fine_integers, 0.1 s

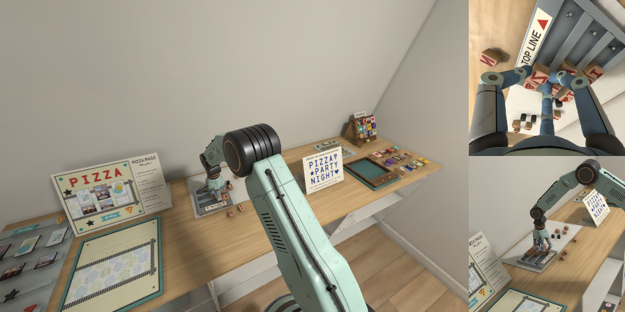R 572 62 65, 3 -5 -100, 100 -5 3, 20, tips 0 -34 145, 8 5 145, -8 5 147. Base. Camera 49 177 736, 73 -30 -62, -38 -93 0
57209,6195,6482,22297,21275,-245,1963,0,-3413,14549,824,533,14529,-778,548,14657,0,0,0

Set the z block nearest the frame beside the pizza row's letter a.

57213,6191,5970,22292,21274,-235,487,0,-2532,14277,689,66,14344,-576,-24,14438,-1,5,1
